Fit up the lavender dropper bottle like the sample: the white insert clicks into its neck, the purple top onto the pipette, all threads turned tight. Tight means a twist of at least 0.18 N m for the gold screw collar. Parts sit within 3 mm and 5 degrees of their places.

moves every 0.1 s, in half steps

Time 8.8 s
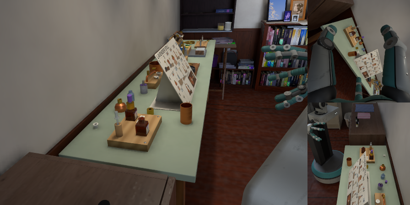C526 R582552396411534530522475594158t500410647i585472647m553573647r447573647l415472647e609439346

hold
B501497500
B505488500
R500500502 B511475500
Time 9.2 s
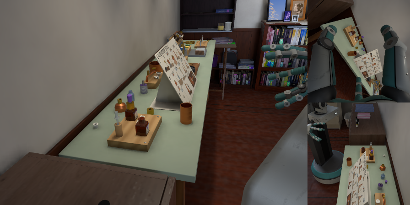C526 R582552399411534530522475594158t500410647i585472647m553573647r447573647l415472647e609439348

B516463500
B520453500
B523447500
B525443500
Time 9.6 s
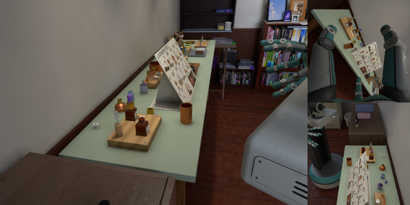C526 R591552421411534530522475594158t500410647i585472647m553573647r447573647l415472647e617439367

B525443499
B524444499
B522449500
B519456500
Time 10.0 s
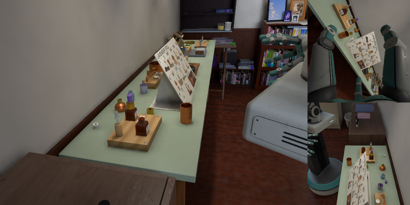C526 R600552445411534530522475594158t500410647i585472647m553573647r447573647l415472647e626439391

B514466500
B509477500
B504490500
hold
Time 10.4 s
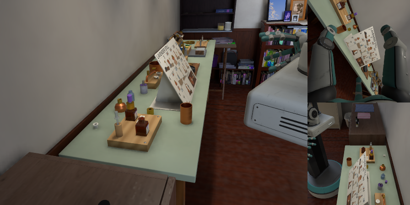C526 R604552453411534530522475594158t500410647i585472647m553573647r447573647l415472647e630438402

hold
hold
hold
hold
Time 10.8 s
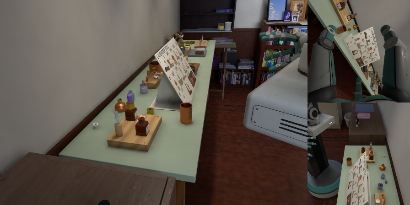C526 R603552452411534530522475594158t500410647i585472647m553573647r447573647l415472647e631439402

hold
hold
R482500498496492498500t500501500i499500500m499499500r501499500l501500500
R460500500492484494500t500504500i496501500m497496500r503496500l504501500
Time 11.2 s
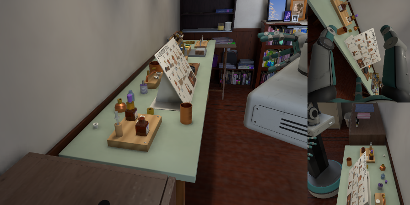C526 R601552452410535526518477596158t500411647i585472647m552572647r448572647l415472647e630439402

R432500502486472488500t500508500i493502500m496494500r504494500l507502500
R408502503482462484500t500510500i491503500m495492500r505492500l509503500
R394504503480456478500t500510500i490503500m494492500r506492500l510503500
R390504501482456476500t500508500i490504500m494492500r506492500l510504500
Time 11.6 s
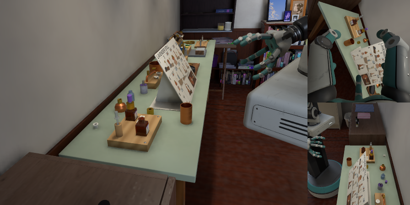C526 R581553452413549495488490599138t500423647i573476647m545562647r455562647l427476647e617436406

R390504501486456474500t500506500i490504500m494492500r506492500l510504500
R390506501490458472500t500505500i490504500m494491500r506491500l510504500
R390506499494462470500t500506500i490503500m494491500r506491500l510503500
R390506499498464470500t500507500i490503500m494491500r506491500l510503500
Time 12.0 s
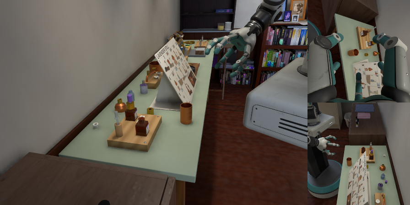C526 R558555452431565467458503591116t500430647i561480647m538552647r462552647l439480647e601436409

R392508499500468472500t500508500i489503500m493491500r507491500l511503500
R392510499502472472500t500508500i489503500m493491500r507491500l511503500
R392510497506474474500t500508500i489503500m493491500r507491500l511503500
R392510497510478476500t500508500i489504500m493491500r507491500l511504500
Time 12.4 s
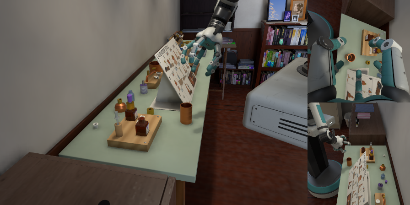C526 R535558451455577456441512580092t500440647i549484647m530542647r470541647l451484647e586437410

R394510497512482476500t500508500i489504500m493491500r507491500l511504500
R394512497512486478500t500509500i489504500m493490500r507490500l511504500
R394514495514488480500t500510500i489504500m493490500r507490500l511504500
R394516495516492482500t500511500i494502500m497495500r504495500l506502500
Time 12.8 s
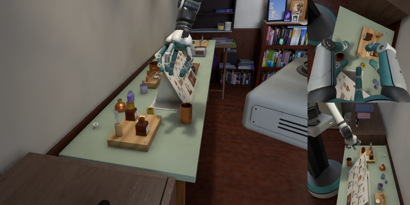C526 R512562451474588460435515575066t500452647i536488647m522530647r478530647l464488647e572441411

R394516497518494484500t500511499i494502499m497495499r504495499l506502499
R396518497518496486500t500511499m498497499
R398520497518500490500t500502499m498498499
R398522495520502492500t500510497i484505494m490487494r510487494l516505494
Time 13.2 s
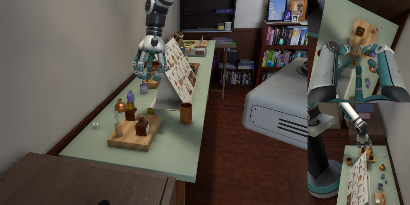C526 R489566451484594471435512575054t500462646i532490646m520527646r481527646l468490646e558447410

R398524495520504494500t500501500i499500500m499500500r500499500l501500500
R398526497520506496500t500503501m501502501
R400530497518506498500t500499501i503499502m502502502r498502502l497499502
R402534497518508500500t500514494i482506491m489484491r511485491l518506491
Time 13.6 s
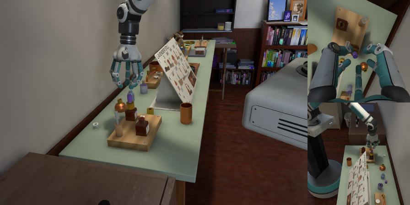C526 R467573450487598485439504579047t500466646i529491646m518525646r482524646l471491646e545455408

R404538497518510502500t500500501i502499501m501501501r499502501l498499501
R406542497518512502500t500499502
R410550497518512504500
R416560497518512506500
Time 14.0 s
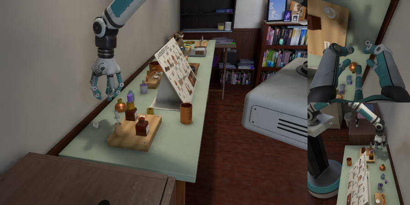C526 R446583450485599499445493584048t500467647i530490647m519525646r481526647l470490647e533468406

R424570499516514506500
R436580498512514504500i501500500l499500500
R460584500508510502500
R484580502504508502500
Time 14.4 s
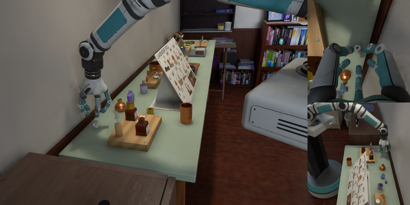C526 R433601450485598508453486587049t500467647i531490647m519526647r481526647l469490647e523486405

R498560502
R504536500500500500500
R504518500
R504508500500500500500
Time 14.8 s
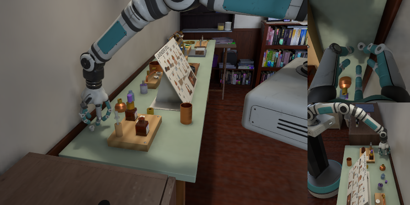C526 R433608450485599508454486588049t500467647i531490647m519526647r481526647l469490647e521493406

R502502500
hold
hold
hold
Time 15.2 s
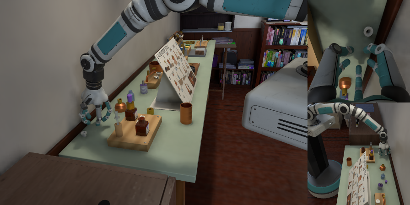C526 R433609450485599508454486588049t500467647i531490647m519526647r481526647l469490647e521494406

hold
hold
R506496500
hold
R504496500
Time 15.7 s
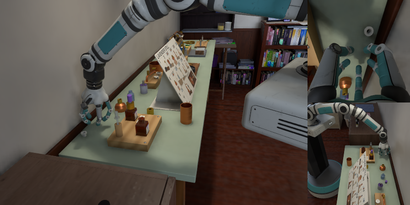C526 R433608450485598508454486588049t500467647i531490647m519526647r481526647l469490647e521493406

hold
hold
R504480500
R504460500
R502444498
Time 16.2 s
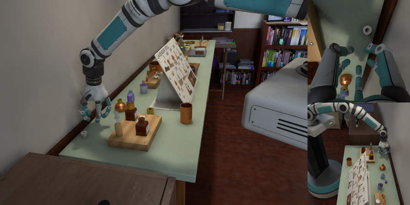C526 R434603450485598508454486588049t500467647i531490647m519526647r481526647l469490647e522490405

R500444492498504500500
R496458482498514502500
R492478472496524504500
R488498460494530504500
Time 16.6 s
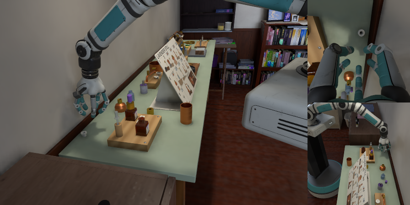C526 R432596445484598508465487593049t500467647i531490647m519526647r481526647l469490647e523484403

R484506456494536504500
R482512456494536504500
R482516460494534504500
R484524468494524504500
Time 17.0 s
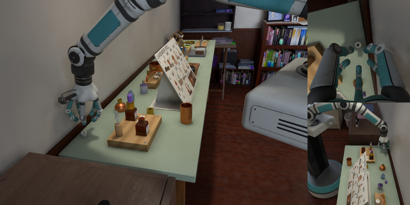C526 R427600436483598508490491599049t500467647i531490647m519526647r481526647l469490647e520486399

R486530476496514504500
R494530488
R500526496
R502516500500500500500
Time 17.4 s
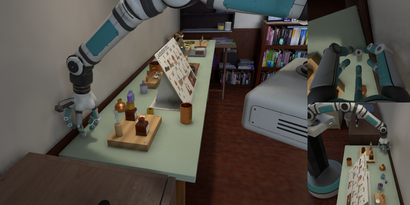C526 R426606434482598507495492600049t500467647i531490647m519526647r481526647l469490647e518491398

R502508500
hold
hold
hold
R502510502t500504500i496501500m498497500r502497500l504501500
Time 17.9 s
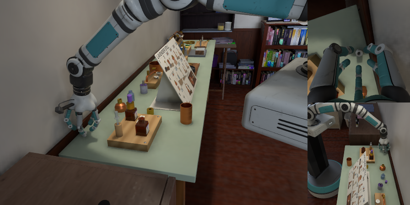C526 R426607434483598507495492600049t500467647i531490647m519526647r481526647l469490647e518492398

R500524502t500506500i495502500m497496500r503496500l505502500
R498530502t500506500m497496500r503495500
R496526502t500506500i495502500m497496500r503495500l505502500
R498518502t500506500i495502500m497496500r503495500l505502500
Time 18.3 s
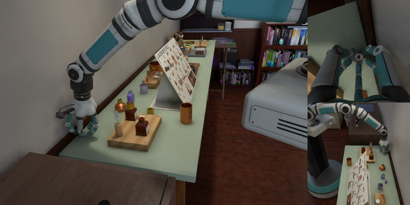C526 R425613435483598507495492600038t500474647i526492647m516522647r484522647l474492647e517498398

R500512500t500506500i495501500m497496500r504496500l505501500
Rt500506500i495501500m497495500r504495500l505501500
R504500500t500506500i495501500m497495500r504495500l505501500
Rt500506500i495502500m496495500r504495500l505502500
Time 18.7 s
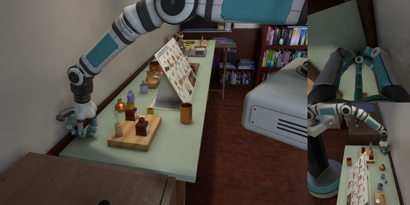C526 R424615435483598507495492600024t500481647i521493647m513517647r488517647l479493647e517500399

Rt500506500i494502500m496495500r504495500l505502500
Rt500501499i494502499m499499499r502497499l506502499
Ri499500500r501499499l506502500
Ri500500499l503501500
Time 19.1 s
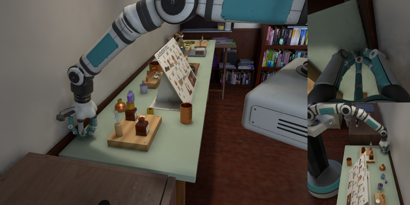C526 R424615435483598507495492600021t500483647i518494648m512516647r489515648l484495647e517500399

Rt500508497i491503495m494491496r506492495l506502496
Rt500513495i483506491m489485492r510486492l512504492
Rt500514494i481506490m488484490r511484490l515505490
R502494500t500513493r512485490
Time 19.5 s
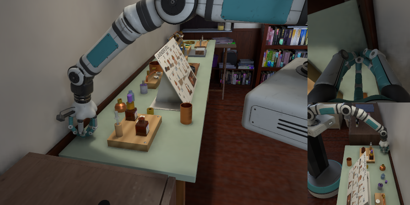C526 R424615435483598507495492600017t500485647i517495647m511515647r489513647l486495646e517500399

R504480500m489484489r513485489
R508462502t500513493i482506490m489483489l515505491
R528442506500502500500
R550428510500504500500i482506489m488483488r514484488l516505490
